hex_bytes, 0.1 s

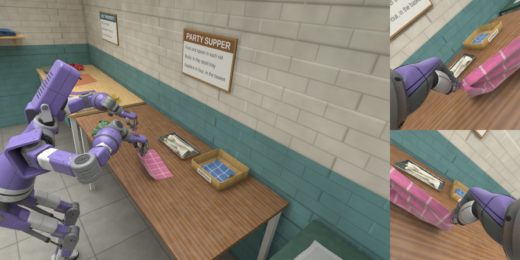R -240 738 1111, 15 99 6, 87 -16 47, 0, tips 12 41 125, 19 50 125, 4 53 127, -12 47 121. L -348 738 1373, 15 99 6, -95 16 -28, 0, tips 14 -49 123, 22 -53 126, 3 -47 125, -13 -47 121. Base. Camera 937, 3 46 89, 100 -7 0

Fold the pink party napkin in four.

80C78B852835802802FFB80080080080080080080080080080080080080B8738507C67FF802FFF800800800800800800800800800800800800800800800
